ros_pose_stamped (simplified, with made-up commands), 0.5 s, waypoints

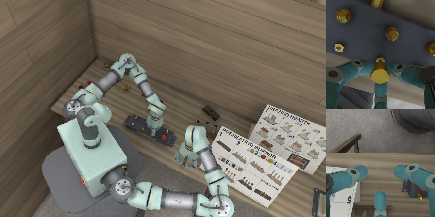R 375 -219 1112, 0 0 -100, 0 100 0, 41, tips 0 -29 147, 25 14 147, -25 14 147. L 408 80 934, 1 1 -100, 98 -19 1, 20, tips 0 17 146, 15 -9 146, -16 -9 146. Base. Camera -100 -503 2232, 40 42 -81, 81 -58 10
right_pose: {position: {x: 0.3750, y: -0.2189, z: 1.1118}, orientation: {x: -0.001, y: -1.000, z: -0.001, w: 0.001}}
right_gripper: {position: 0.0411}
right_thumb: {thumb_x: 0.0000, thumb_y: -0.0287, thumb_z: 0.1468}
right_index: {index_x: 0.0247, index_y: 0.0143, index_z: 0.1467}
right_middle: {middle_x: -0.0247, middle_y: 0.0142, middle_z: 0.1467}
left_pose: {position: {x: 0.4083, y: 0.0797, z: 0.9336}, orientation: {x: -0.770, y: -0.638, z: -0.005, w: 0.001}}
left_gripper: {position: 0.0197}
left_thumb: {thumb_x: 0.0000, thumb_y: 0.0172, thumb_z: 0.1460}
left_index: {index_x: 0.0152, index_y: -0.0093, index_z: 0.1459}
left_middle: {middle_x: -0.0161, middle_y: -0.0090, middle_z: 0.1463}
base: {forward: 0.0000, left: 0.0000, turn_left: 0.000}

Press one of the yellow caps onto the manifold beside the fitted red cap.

right_pose: {position: {x: 0.3749, y: -0.2191, z: 1.1118}, orientation: {x: -0.001, y: -1.000, z: -0.001, w: 0.001}}
right_gripper: {position: 0.0412}
right_index: {index_x: 0.0248, index_y: 0.0145, index_z: 0.1472}
right_middle: {middle_x: -0.0249, middle_y: 0.0145, middle_z: 0.1472}
left_pose: {position: {x: 0.4096, y: 0.0803, z: 0.9194}, orientation: {x: -0.770, y: -0.638, z: -0.009, w: -0.001}}
left_gripper: {position: 0.0048}
left_thumb: {thumb_x: 0.0000, thumb_y: 0.0026, thumb_z: 0.1388}
left_index: {index_x: -0.0025, index_y: -0.0008, index_z: 0.1360}
left_middle: {middle_x: 0.0033, middle_y: 0.0026, middle_z: 0.1353}
base: {forward: 0.0000, left: 0.0001, turn_left: 0.000}
